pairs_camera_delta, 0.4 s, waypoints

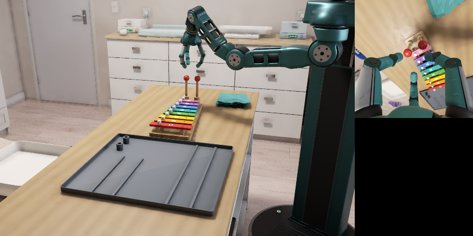R 61 -256 1705, -2 93 37, 26 36 -90, 55, tips 0 -36 152, 31 18 152, -31 18 153. Base. Camera 1366, 0 -93 -35

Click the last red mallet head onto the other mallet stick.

position x=+19 y=-19 z=-23 rotation rx=+0.3 ry=-0.2 rz=+0.8 grip=+1 thumb thumb_x=+0 thumb_y=+0 thumb_z=+0 index index_x=+0 index_y=+1 index_z=+0 middle middle_x=-1 middle_y=+1 middle_z=+0 | base forward=+0 left=+0 turn_left=+0.0
